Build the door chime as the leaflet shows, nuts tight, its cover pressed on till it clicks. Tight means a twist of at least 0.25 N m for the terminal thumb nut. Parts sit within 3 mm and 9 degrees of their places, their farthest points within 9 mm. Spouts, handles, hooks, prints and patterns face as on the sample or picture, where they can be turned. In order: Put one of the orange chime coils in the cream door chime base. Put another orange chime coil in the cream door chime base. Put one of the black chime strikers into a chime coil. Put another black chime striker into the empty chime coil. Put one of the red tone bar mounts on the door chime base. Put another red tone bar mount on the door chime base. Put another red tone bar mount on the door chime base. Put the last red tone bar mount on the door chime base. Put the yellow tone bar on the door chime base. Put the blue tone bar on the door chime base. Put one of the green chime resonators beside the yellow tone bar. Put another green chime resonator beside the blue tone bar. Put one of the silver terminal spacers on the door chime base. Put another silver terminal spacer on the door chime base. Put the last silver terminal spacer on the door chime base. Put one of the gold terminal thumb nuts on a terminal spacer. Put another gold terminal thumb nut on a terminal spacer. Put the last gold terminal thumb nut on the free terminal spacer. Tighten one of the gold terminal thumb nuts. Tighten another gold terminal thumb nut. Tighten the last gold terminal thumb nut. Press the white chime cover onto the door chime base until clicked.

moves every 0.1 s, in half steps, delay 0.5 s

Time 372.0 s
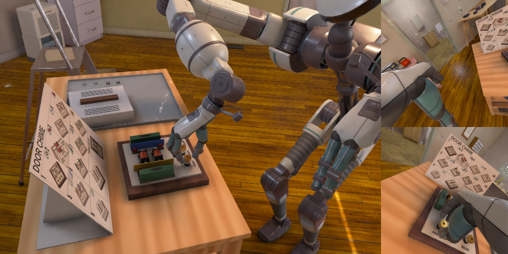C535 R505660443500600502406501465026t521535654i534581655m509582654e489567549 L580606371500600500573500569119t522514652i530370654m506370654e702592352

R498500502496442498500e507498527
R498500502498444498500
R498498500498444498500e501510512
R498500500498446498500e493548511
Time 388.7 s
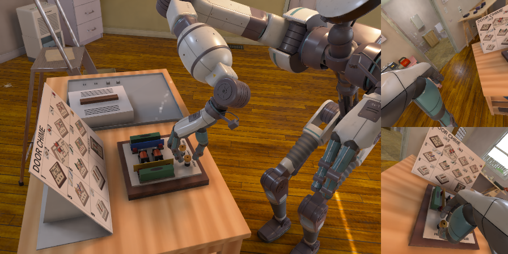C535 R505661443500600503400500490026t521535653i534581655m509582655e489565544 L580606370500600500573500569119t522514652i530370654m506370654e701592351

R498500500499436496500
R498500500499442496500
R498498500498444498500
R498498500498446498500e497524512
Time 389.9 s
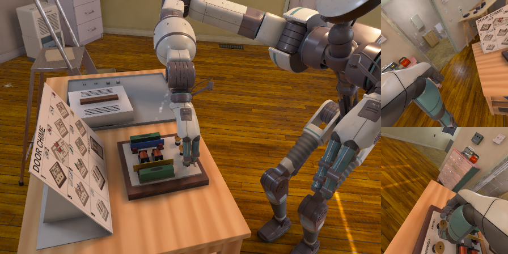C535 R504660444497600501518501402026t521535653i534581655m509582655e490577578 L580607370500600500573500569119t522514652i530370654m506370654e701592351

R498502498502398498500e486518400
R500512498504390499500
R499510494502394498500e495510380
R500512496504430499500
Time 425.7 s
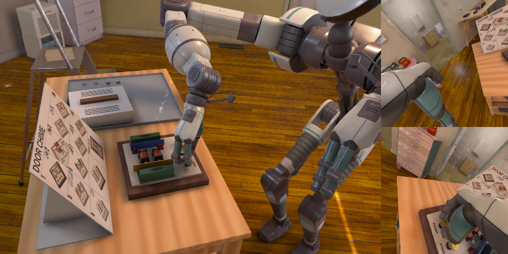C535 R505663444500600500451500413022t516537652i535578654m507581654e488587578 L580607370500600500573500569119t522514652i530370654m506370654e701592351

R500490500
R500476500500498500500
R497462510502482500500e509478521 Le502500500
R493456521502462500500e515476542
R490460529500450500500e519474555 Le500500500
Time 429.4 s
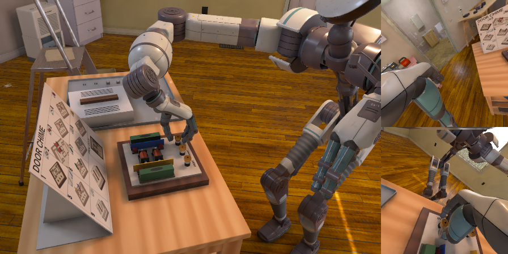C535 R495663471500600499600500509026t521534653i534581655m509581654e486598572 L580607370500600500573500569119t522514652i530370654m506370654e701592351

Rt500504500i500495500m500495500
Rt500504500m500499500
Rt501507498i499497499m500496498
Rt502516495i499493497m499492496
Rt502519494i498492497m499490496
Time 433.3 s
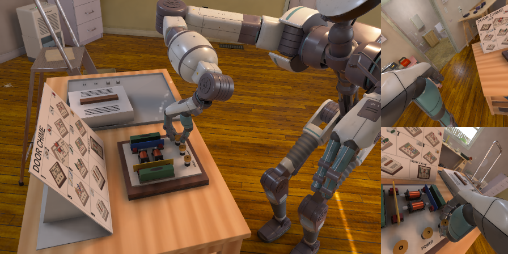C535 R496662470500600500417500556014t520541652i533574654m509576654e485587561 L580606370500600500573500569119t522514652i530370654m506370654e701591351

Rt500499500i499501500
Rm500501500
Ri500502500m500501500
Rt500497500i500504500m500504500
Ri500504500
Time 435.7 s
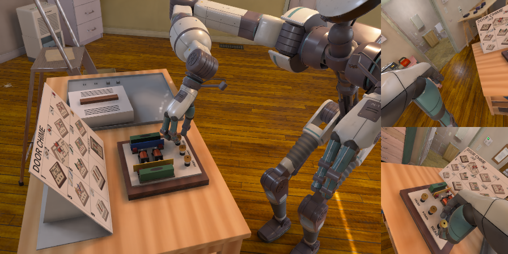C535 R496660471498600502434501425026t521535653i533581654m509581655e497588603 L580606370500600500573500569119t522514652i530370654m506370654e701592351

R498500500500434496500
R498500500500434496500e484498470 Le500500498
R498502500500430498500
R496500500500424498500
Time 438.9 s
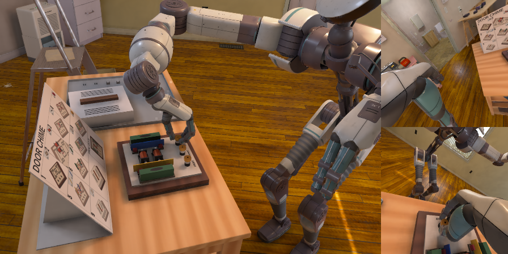C535 R495663471499600501597502476013t521541653i533575654m509574654e488591578 L580607370500600500573500569119t522514652i530370654m506370654e701592351

R502500502498570502500
R502500502498568502500e522490537
R502500502498566502500
R502500502500564502500
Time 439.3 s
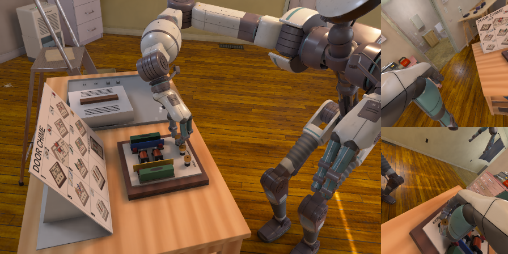C535 R495663471498600502557503418013t521541652i534575654m509575654e494591597 L580607370500600500573500569119t522514652i530370654m506370654e701592351

R502500502500564502500
R502500500500566502500t502514496
R502500500500568502500
R500500500500568502500
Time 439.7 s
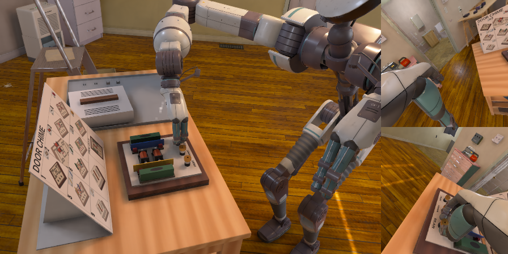C535 R495662471498600501509501400013t521541652i534575654m509575654e499589607 L580607370500600500573500569119t522514652i530370654m506370654e701592351

R500500500500574502500
R502500498502582502500m499491496
R502500498502592502500e459486408
R500500498502600502500e458480386
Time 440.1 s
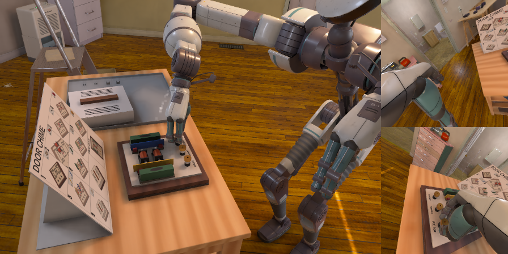C535 R496662471499600501463501407013t522541653i534575654m509575654e500589609 L580607370500600500573500569119t522514652i530370654m506370654e701592351

R500500498501604504500
R500500498503606504500e460486364
R498500498504606502500e470478365
R498500498504604502500e486444365
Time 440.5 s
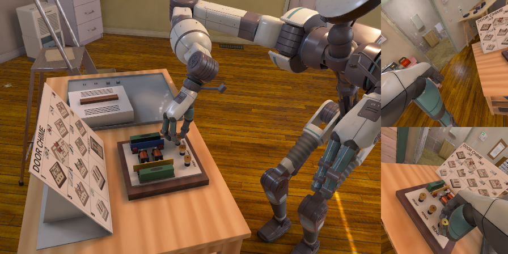C535 R496662471500600501419501441013t522541653i534575654m509574654e496590601 L580606370500600500573500569119t522514652i530370654m506370654e701592351

R498500498506582503500e497428391
R498498500506542503500t500515495
R498498500504514500500
Rt500512497i499496499m500493498
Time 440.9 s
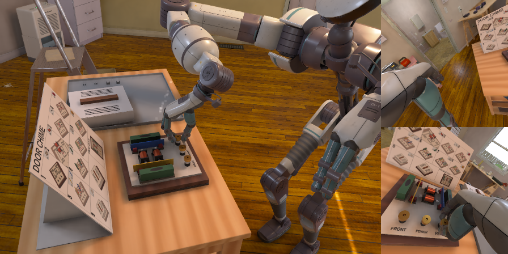C535 R496662471501600499401501513013t522541653i534575654m509574654e488587578 L580607370500600500573500569119t522514652i530370654m506370654e701592351

Rt500510497i499497499m500495498
Rt500505499i500499500m500497499
Rt500501500i501500500m500500499
Rt500500499i500501500m500501500
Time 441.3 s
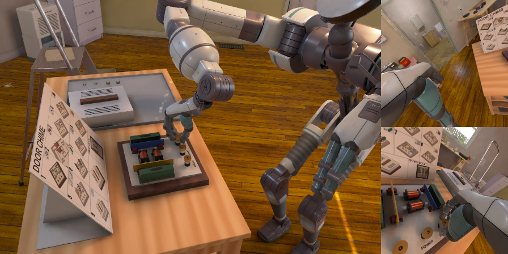C535 R496663470500600501417499556013t522541653i534575654m509574654e487577559 L580607370500600500573500569119t522514652i530370654m506370654e701592351

Rt500500499
Ri499501500m500501500
Rt500499500i500502500m500502500
Rt500497500i500504500m500504499
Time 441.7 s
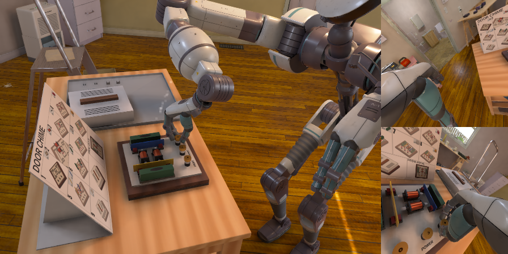C535 R496662470500600501418499557014t521540653i534575654m509574654e487577558 L580607370500600500573500569119t522514652i530370654m506370654e701592351

Rm500505499
Ri500501500m500503500
Ri500501500m500503500
Rm500502501
Ri500502501
R500496500500474500500t500499501
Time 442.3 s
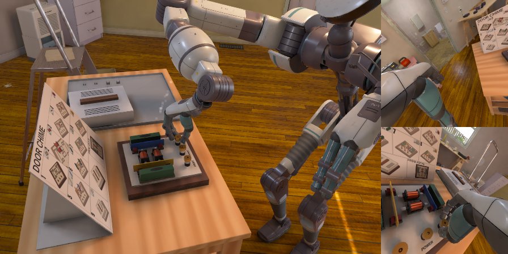C535 R496662470500600501418499557020t521537653i534577654m509577654e487577558 L580607370500600500573500569119t522514652i530370654m506370654e701592351

R500490502500428498500e510486568
R501486504498398498500e519486609
R503490504498388498500e524502630
R501498504498390500500e529524641
R498500502498394500500
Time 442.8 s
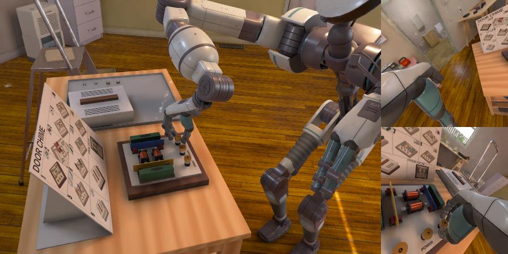C535 R496662470500600501418499557025t521535653i534580654m509581654e487577558 L580607370500600500573500569119t522514652i530370654m506370654e701592351

R500502504498400498500e541530628
R500500504496410498500
R500496502496420498500
R498498500496424498500e527512560
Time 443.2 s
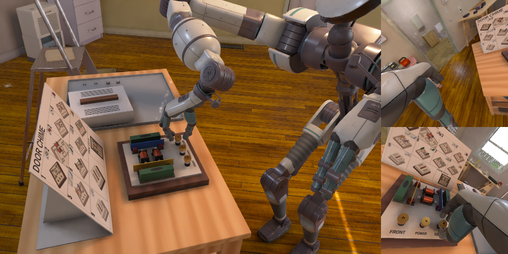C535 R496661471500600503400500497027t521534653i534581655m509582654e490575576 L580607370500600500573500569119t522514652i530370654m506370654e701592351

R498500500496430498500
R496500500498434498500
R498500502498438498500
R498500500498438498500e500522504
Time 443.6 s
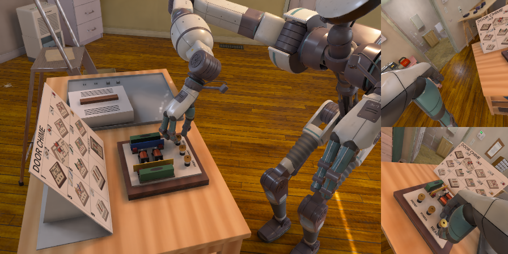C535 R496661471498600503427501432027t521534653i534581655m509582654e497581600 L580607370500600500573500569119t522514652i530370654m506370654e701593351

R498500500499438496500e494528497
R498502500500438496500e487538488
R498502500500436498500
R498500500500432498500
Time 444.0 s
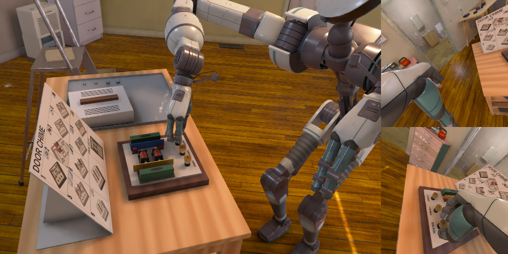C535 R496660471497600502470501405027t521534653i534581655m509582654e501582608 L580607370500600500573500569119t522514652i530370654m506370654e701592351

R498500500500426498500
R498500500500418498500
R498502498502408498500
R498502498502394496500e460506398
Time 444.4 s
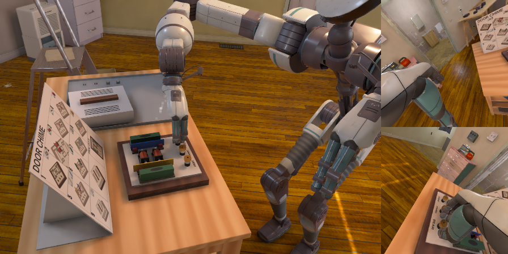C535 R496660471498600501514501401027t521534653i534581655m509582654e500588608 L580607370500600500573500569119t522514652i530370654m506370654e701592351

R499506496502386496500
R500512496504382499500e465502375
R500512496504412499500e478494405
R500506498504458499500
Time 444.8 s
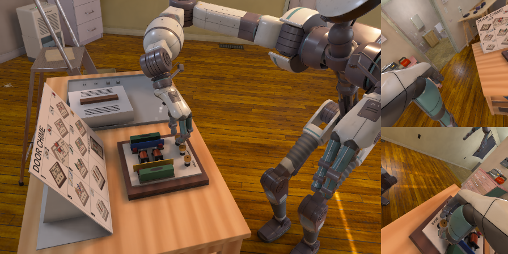C535 R495660471497600500563501422027t521534653i534581655m509582654e495591599 L580606370500600500573500569119t522514652i530370654m506370654e701592351

R500500502502488500500
hold
Rt500502500i500498500
Rt500505500i500495500m500496500
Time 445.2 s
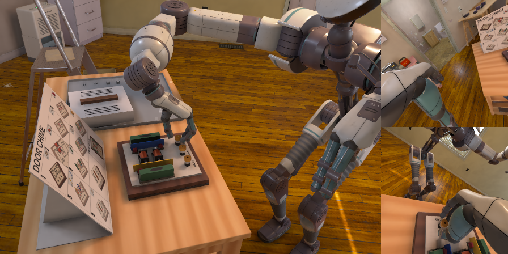C535 R495662471499600499600501490027t521534653i534581655m509582654e488593578 L580607370500600500573500569119t522514652i530370654m506370654e701592351

Rt500506500i500494500m500495500
Rt500506500m500495500
Rt500502500m500499500
Rt501511497i499494498m500495498
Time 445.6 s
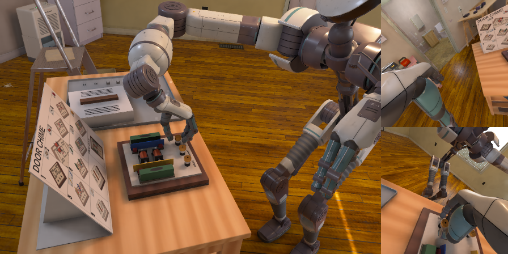C535 R495662471499600499600501510027t521534653i534581655m509582654e486592572 L580606371500600500573500569119t522514652i530370654m506370654e701592351

Rt502520493i498490496m500491496
Rt502518494i498491497
Rt501514496i499493498m500493497
R502500500500528500500t501510497i499495499m500494498
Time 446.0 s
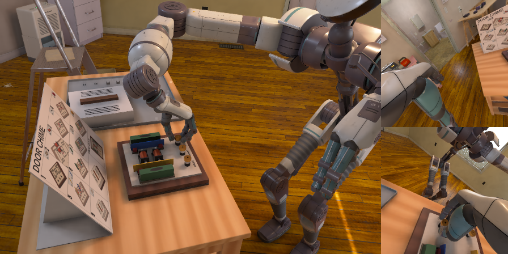C535 R495663471499600500600501509017t521539654i534576655m509578655e486592571 L580607370500600500573500569119t522514652i530370654m506370654e701592351

R502500500500570502500e514500564
R502500502500596502500m499495498
R502500502498604502500
R502500500498602502500
R500500500496596501500e537492591 Le500500498
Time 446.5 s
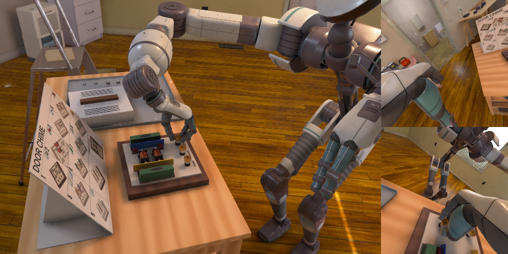C535 R495663471499600500600501509013t521542653i534574654m509577654e486592571 L580607370500600500573500569119t522514652i530370654m506370654e701592351

R500500500496590501500
R500498500496580501500
R500500500496572501500
R500500500498566502500e520490537 Le500500498
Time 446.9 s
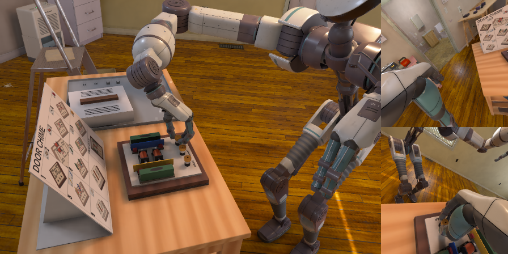C535 R495663471498600501587503451014t521541653i534574655m509577654e491593588 L580606371500600500573500569119t522514652i530370654m506370654e702592352

R500498498498564502500
R500498498498564502500
R500500500500564502500
R498500500500566502500
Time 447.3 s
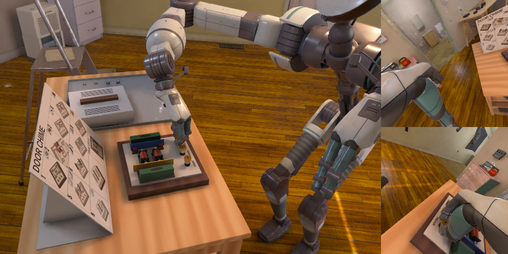C535 R496662471498600502539502408014t521541653i534574655m508577654e497592604 L580606370500600500573500569119t522514652i530370654m506370654e702592351

R498500498500570502500
R498498498500572502500
R498500500500576502500t500512497i499494498
R498500500500582502500e469490438
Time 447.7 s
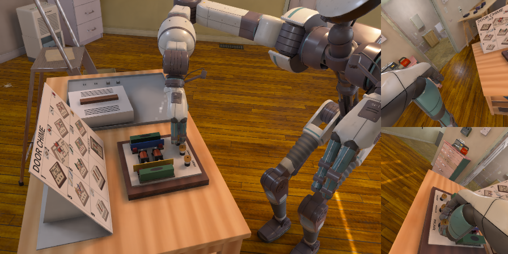C535 R496662471498600501492501400014t522541653i534574655m508576654e500591610 L580607370500600500573500569119t522514652i530370654m506370654e701592351

R498500498500590502500
R498500498502600502500e456486386
R498500498502604502500t499511497i499495498m500496499e457484372 Le502496498
R498500500502606502500t499510497
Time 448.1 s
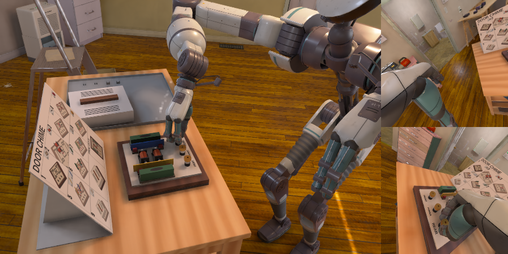C535 R496662471499600501446501416014t522541653i534574655m508576654e499591607 L580606370500600500573500569119t522514652i530370654m506370654e701592351

R498500500504606500500t500509497i499496499m500497499e472484370
R500500500504604500500i499497499e484444369 Le502498498
R500498500504582502500t500509498e496426399
R500498500504542500500t500510498
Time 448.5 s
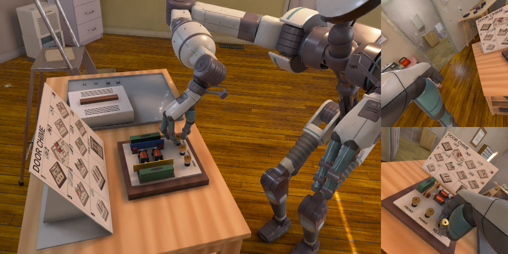C535 R496662471500600500410500457014t522541653i534574655m508576654e492590591 L580607370500600500573500569119t522514652i530370654m506370654e701592351

Rt501512497i499496499m500496499
Rt501510498
R500500504502500500500t500507498i499497499m500497499
hold
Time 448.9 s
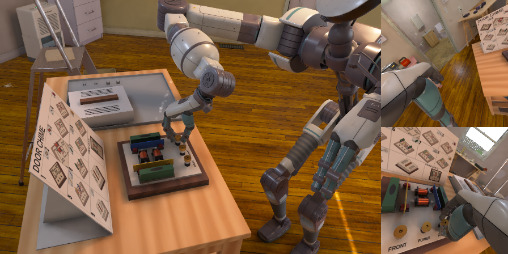C535 R496662470500600499405501532014t521540653i534573654m508576654e486584565 L580606370500600500573500569119t522514652i530370654m506370654e702591352

Rt500507498i499498499m500498499
Rt500503499i500499500m500499500
Rt500500501i500499500m500499500
Rt500499500i500501500m500501500
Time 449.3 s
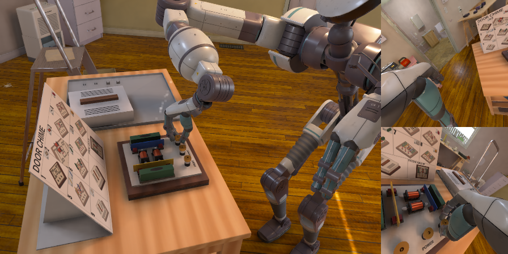C535 R496662470500600501418500557014t521541653i534574655m509576654e486579558 L580607370500600500573500569119t522514652i530370654m506370654e701592351

hold
Rt500500499i500501500m500502500
Rt500499500i500501500m500502500
Rt500495500i500506500m500505500
Ri500508500
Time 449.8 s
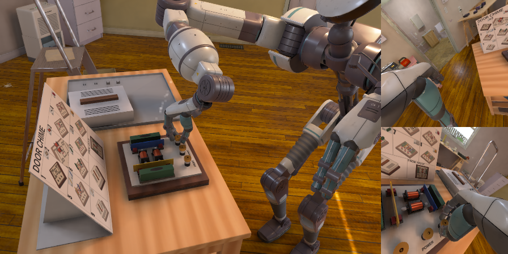C535 R496662470499600501418499557016t521539654i534574655m509576655e486579558 L580607370500600500573500569119t522514652i530370654m506370654e701592351

Rt500497500i500506500m500502500
Ri500502500
Rt500501500
hold
R500496500500474500500
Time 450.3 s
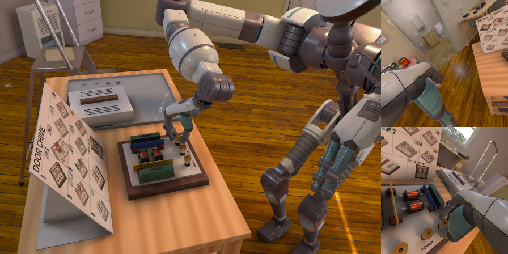C535 R496662470500600501418499557021t521536654i534576655m509579655e486579558 L580607370500600500573500569119t522514652i530370654m506370654e701592351

R500488500500430498500e510484566
R502486502498398498500e519484607
R501490504498388498500e524504632
R501494504498390500500e531516639
R500500504498394500500
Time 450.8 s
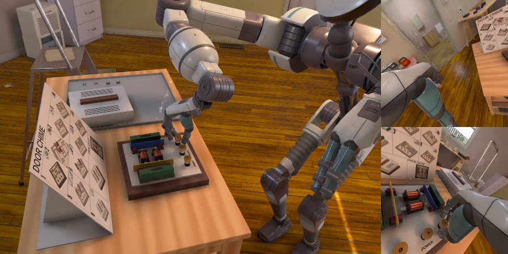C535 R496662470500600501418499557027t521534654i534582655m509581654e486579558 L580607370500600500573500569119t522514652i530370654m506370654e701592351

R502502502498400498500e541530628
R500498502496410498500
R500498502496416498500
R498500502496422498500e527516558
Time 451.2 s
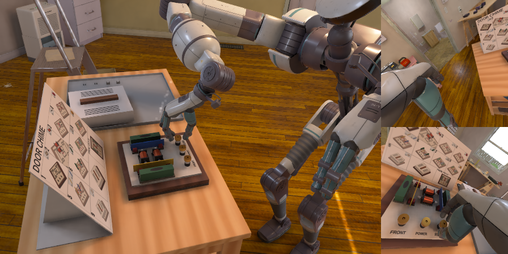C535 R496660470500600502400500498027t521534654i534582655m509581654e489577576 L580606370500600500573500569119t522514652i530370654m506370654e701592351

R496500500496428498500 Le502494500
R498500500498434498500
R500504500498438498500e507500511
R496498500498438498500e500510500
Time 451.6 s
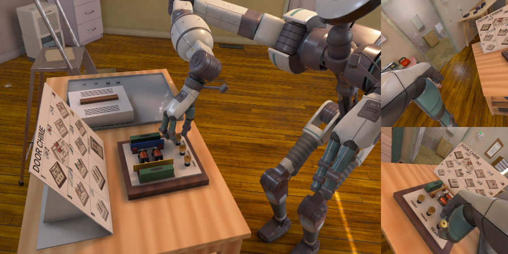C535 R496660471498600503426501432027t521534654i534582655m509581654e497582600 L580607370500600500573500569119t522514652i530370654m506370654e701593351

R498498500500438498500
R498500502500438496500e488534486
R498500500500436498500
R498502500500432498500
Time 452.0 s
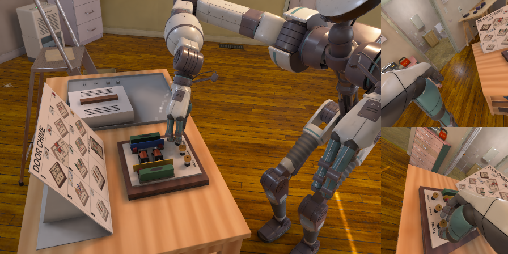C535 R496661471498600502471501404027t521534654i534582655m509581654e501585609 L580607371500600500573500569119t522514652i530370654m506370654e701592351

R498500498500424498500
R500500498500418496500e469502438
R500502498502406496500
R498500498502394498500e461498394
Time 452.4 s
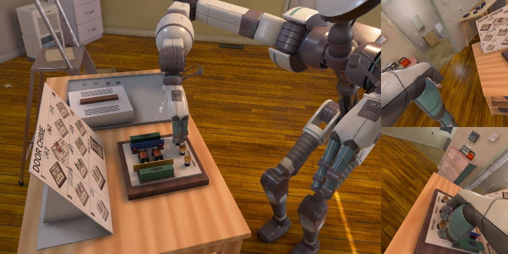C535 R496660471497600501515502401027t521534654i534582655m509581654e500588607 L580606370500600500573500569119t522514652i530370654m506370654e701592351

R499506496502386498500
R499512496502384498500e467502379
R502514496504416499500e478498405
R500504496504462499500e490496450
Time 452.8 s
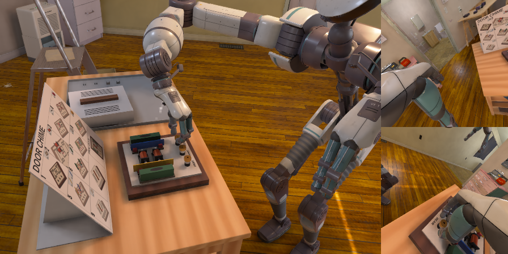C535 R495660471497600500564501423027t521534654i534582655m509581654e495591599 L580607370500600500573500569119t522514652i530370654m506370654e701592351

R500500500504490500500
hold
Rt500503499i500499500
R500500500t500506499i500496500m500496500
